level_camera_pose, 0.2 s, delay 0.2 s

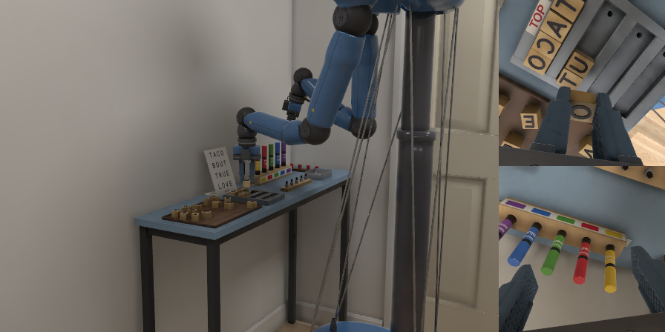R 155 307 2428, -24 95 21, -11 19 -98, 94. L -9 450 2134, 0 100 -1, 99 0 -15, 25. Base. Camera 531, 0 18 98, 100 0 0
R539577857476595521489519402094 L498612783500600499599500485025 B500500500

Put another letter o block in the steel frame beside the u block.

L501616795500600500587500451000
